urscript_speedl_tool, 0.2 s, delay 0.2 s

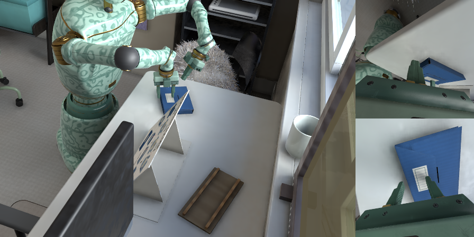R 30 1022 1354, 5 100 1, 99 -5 15, 55. L 119 1020 1508, -44 86 -25, 49 0 -87, 0. Base. Camera 1065, 6 65 76, 100 -9 0

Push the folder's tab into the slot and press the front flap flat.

speedl(in_tool([-0.002, -0.018, 0.027, -0.61, 0.02, -0.03]), a=5) # right
rq_move(127) # right
speedl(in_tool([-0.017, 0.233, 0.010, 0.00, 0.00, 0.00]), a=5) # left
rq_move(255) # left
set_base([0.000, 0.000, 0.00])
